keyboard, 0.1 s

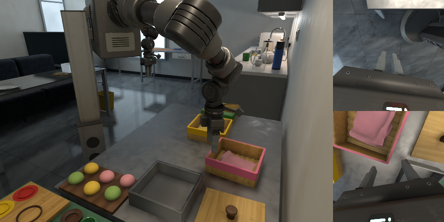R 165 411 687, 1 100 0, 3 0 -100, 70. L -128 326 1483, -1 100 0, -65 -1 -76, 16. Base. Camera 548, 0 38 93, 100 1 0

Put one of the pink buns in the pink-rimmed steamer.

R> a17 r1 s9 q4
